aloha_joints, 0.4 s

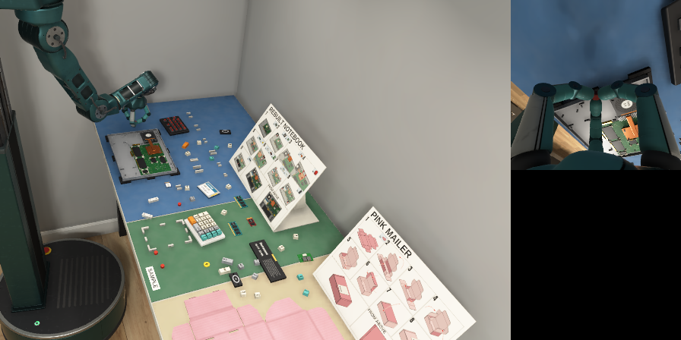R joints -40 19 82 41 -101 93, 343 311 41, 0 0 -100, 71 -71 0, 7, tips 0 -12 135, 11 6 135, -10 6 135. Torso joints 755. Base. Camera 273 -1385 1139, 28 74 -61, 96 -25 14
[-0.694, 0.329, 1.427, 0.714, -1.770, 1.620, 0.05, 0.000, -0.012, 0.135, 0.011, 0.006, 0.135, -0.010, 0.006, 0.135, 0.755, 0.000, 0.000, 0.000]

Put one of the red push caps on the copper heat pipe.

[-0.688, 0.333, 1.415, 0.715, -1.770, 1.614, 0.00, 0.000, -0.009, 0.133, 0.006, 0.002, 0.132, -0.005, 0.002, 0.132, 0.755, 0.000, 0.000, -0.167]
